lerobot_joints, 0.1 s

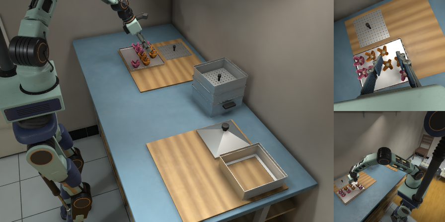R joints -59 52 -30 89 10 25 40, 586 335 956, 44 -4 -90, -9 -100 0, 48. Torso joints 446. Base. Camera 118 -1148 1822, 28 71 -65, 93 -37 0
{"j1.pos": -59.0, "j2.pos": 51.8, "j3.pos": -30.2, "j4.pos": 89.3, "j5.pos": 9.6, "j6.pos": 24.5, "j7.pos": 40.0, "grip.pos": 35, "t1.pos": 446.3, "forward.pos": 0.0, "left.pos": 0.0, "turn_left.pos": 0.0}

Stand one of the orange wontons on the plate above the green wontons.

{"j1.pos": -61.3, "j2.pos": 54.8, "j3.pos": -30.6, "j4.pos": 87.7, "j5.pos": 10.2, "j6.pos": 24.2, "j7.pos": 42.8, "grip.pos": 35, "t1.pos": 446.3, "forward.pos": -0.1, "left.pos": 0.0, "turn_left.pos": 0.0}
